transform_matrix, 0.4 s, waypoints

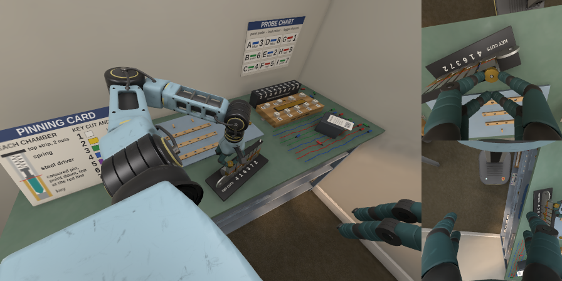R 282 -43 406, 0 0 -100, 0 100 0, 112, tips 19 -66 131, 19 66 131, -19 66 131, -19 -66 131. L 331 334 140, 2 8 -100, -97 24 0, 19, tips 19 17 131, 19 -18 131, -19 -7 128, -19 7 128. Base. Head 59 47. Camera 94 70 618, 35 58 -73, 86 -51 0
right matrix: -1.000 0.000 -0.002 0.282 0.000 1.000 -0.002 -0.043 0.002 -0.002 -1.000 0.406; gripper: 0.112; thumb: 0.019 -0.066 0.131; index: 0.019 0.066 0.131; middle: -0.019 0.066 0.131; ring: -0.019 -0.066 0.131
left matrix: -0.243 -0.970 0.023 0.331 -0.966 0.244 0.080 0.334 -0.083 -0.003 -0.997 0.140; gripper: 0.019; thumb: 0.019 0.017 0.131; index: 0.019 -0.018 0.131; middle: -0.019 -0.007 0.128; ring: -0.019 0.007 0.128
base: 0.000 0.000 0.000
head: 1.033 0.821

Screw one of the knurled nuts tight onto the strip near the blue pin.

right matrix: -1.000 0.000 -0.001 0.282 0.000 1.000 -0.001 -0.043 0.001 -0.001 -1.000 0.406
left matrix: -0.507 -0.861 0.045 0.335 -0.858 0.509 0.070 0.332 -0.083 -0.003 -0.997 0.142; gripper: 0.003; thumb: 0.019 0.010 0.128; index: 0.019 -0.005 0.127; middle: -0.019 -0.005 0.126; ring: -0.019 0.006 0.127
